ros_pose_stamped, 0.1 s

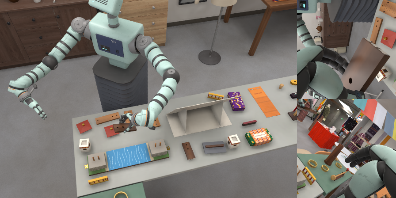R 632 -115 336, 6 51 -86, 40 77 49, 76, tips 13 -5 104, 18 84 106, 3 84 105. L 527 332 356, 45 -42 -79, 73 68 5, 45, tips 13 -10 105, 17 -67 105, 3 -67 106. Base. Camera 1113 739 1445, -57 -26 -78, -42 91 0
right_pose: {position: {x: 0.6322, y: -0.1147, z: 0.3358}, orientation: {x: -0.208, y: -0.941, z: -0.265, w: 0.026}}
right_gripper: {position: 0.0760}
right_thumb: {thumb_x: 0.0128, thumb_y: -0.0047, thumb_z: 0.1044}
right_index: {index_x: 0.0177, index_y: 0.0836, index_z: 0.1055}
right_middle: {middle_x: 0.0034, middle_y: 0.0842, middle_z: 0.1052}
left_pose: {position: {x: 0.5275, y: 0.3315, z: 0.3556}, orientation: {x: 0.383, y: 0.864, z: -0.106, w: 0.309}}
left_gripper: {position: 0.0450}
left_thumb: {thumb_x: 0.0131, thumb_y: -0.0098, thumb_z: 0.1046}
left_index: {index_x: 0.0173, index_y: -0.0673, index_z: 0.1053}
left_middle: {middle_x: 0.0034, middle_y: -0.0674, middle_z: 0.1055}
base: {forward: 0.0000, left: 0.0000, turn_left: 0.000}

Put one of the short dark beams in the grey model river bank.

right_pose: {position: {x: 0.6318, y: -0.1145, z: 0.3361}, orientation: {x: -0.208, y: -0.941, z: -0.266, w: 0.026}}
right_gripper: {position: 0.0756}
right_thumb: {thumb_x: 0.0128, thumb_y: -0.0048, thumb_z: 0.1043}
right_index: {index_x: 0.0178, index_y: 0.0830, index_z: 0.1053}
right_middle: {middle_x: 0.0034, middle_y: 0.0846, middle_z: 0.1053}
left_pose: {position: {x: 0.5332, y: 0.3349, z: 0.3560}, orientation: {x: 0.387, y: 0.863, z: -0.094, w: 0.311}}
left_gripper: {position: 0.0301}
left_thumb: {thumb_x: 0.0133, thumb_y: -0.0260, thumb_z: 0.1025}
left_index: {index_x: 0.0171, index_y: -0.0579, index_z: 0.1042}
left_middle: {middle_x: 0.0036, middle_y: -0.0610, middle_z: 0.1042}
base: {forward: 0.0000, left: 0.0002, turn_left: 0.000}
